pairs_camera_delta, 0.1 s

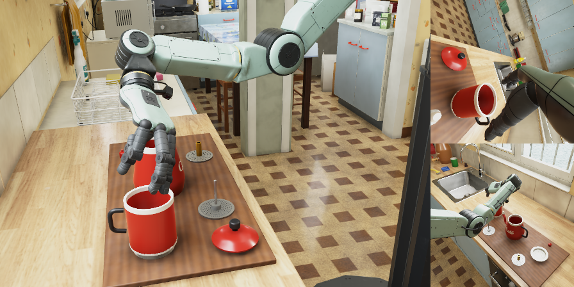R -138 59 802, -28 96 0, 62 18 -77, 115, tips 19 -13 147, 30 125 149, 8 126 150, -13 48 80. Camera 538, -4 -92 -40

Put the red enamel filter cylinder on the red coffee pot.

position x=+5 y=+2 z=+3 rotation rx=+0.0 ry=+0.1 rz=+0.0 grip=-4 thumb thumb_x=+0 thumb_y=+4 thumb_z=+1 index index_x=+0 index_y=-5 index_z=+1 middle middle_x=+0 middle_y=-4 middle_z=+0 ring ring_x=+0 ring_y=+0 ring_z=+0
